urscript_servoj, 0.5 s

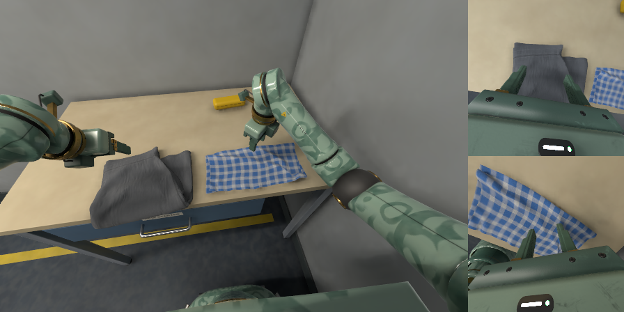R joints 55 12 -37 93 150 152 112, 545 -122 892, 15 1 -99, 72 -69 10, 42. L joints 59 63 -48 133 88 -111 97, 478 280 971, 52 2 -85, 4 -100 0, 75. Torso joints 289. Base. Head -6 52. Camera 160 -7 1318, 62 -6 -78, -10 -100 0
servoj([0.9579, 0.2128, -0.6410, 1.6165, 2.6255, 2.6495, 1.9468]) # right
rq_move(157) # right
servoj([1.0273, 1.0918, -0.8382, 2.3231, 1.5274, -1.9289, 1.6897]) # left
rq_move(81) # left
set_torso([0.289])
set_base([0.000, 0.000, 0.0000])
set_head([-0.0996, 0.9022])

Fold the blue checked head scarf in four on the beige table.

servoj([0.9915, 0.2081, -0.6361, 1.5311, 2.6908, 2.6116, 1.6030]) # right
servoj([1.1060, 0.8992, -0.9817, 2.3317, 1.5622, -2.1279, 1.9109]) # left
rq_move(95) # left
set_base([0.000, 0.000, -0.0005])
